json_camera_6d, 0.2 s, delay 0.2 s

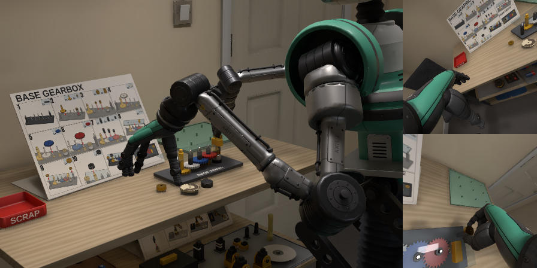R 47 2 1754, 0 96 28, -17 -28 95, 9, tips 16 30 123, 15 64 125, 7 45 63, -10 43 56, -22 42 51. L -95 84 1169, 0 96 28, 80 16 -57, 96, tips 15 12 123, 21 -106 124, 4 -106 125, -13 -107 122, -28 -104 102. Base. Camera 580, 0 -96 -28
{"right": {"position": [0.047, 0.002, 1.754], "rotation": [-0.985, 0.047, -0.164, -0.170, -0.277, 0.946], "gripper": 0.009, "thumb": [0.016, 0.030, 0.123], "index": [0.015, 0.064, 0.125], "middle": [0.007, 0.045, 0.063], "ring": [-0.010, 0.043, 0.056], "little": [-0.022, 0.042, 0.051]}, "left": {"position": [-0.095, 0.084, 1.169], "rotation": [0.594, -0.227, 0.772, 0.805, 0.162, -0.571], "gripper": 0.096, "thumb": [0.015, 0.012, 0.123], "index": [0.021, -0.106, 0.124], "middle": [0.004, -0.106, 0.125], "ring": [-0.013, -0.107, 0.122], "little": [-0.028, -0.104, 0.102]}, "base": [0.000, 0.000, 0.000]}

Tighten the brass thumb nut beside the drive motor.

{"right": {"position": [0.051, 0.003, 1.754], "rotation": [-1.000, 0.004, 0.014, 0.012, -0.281, 0.960], "gripper": 0.000, "thumb": [0.019, 0.048, 0.118], "index": [0.018, 0.044, 0.118], "middle": [0.007, 0.045, 0.063], "ring": [-0.010, 0.042, 0.056], "little": [-0.021, 0.041, 0.051]}, "left": {"position": [-0.094, 0.084, 1.168], "rotation": [0.594, -0.226, 0.772, 0.805, 0.163, -0.571], "gripper": 0.096, "thumb": [0.015, 0.012, 0.123], "index": [0.021, -0.106, 0.124], "middle": [0.004, -0.106, 0.125], "ring": [-0.013, -0.107, 0.122], "little": [-0.028, -0.104, 0.102]}, "base": [0.000, 0.000, 0.000]}
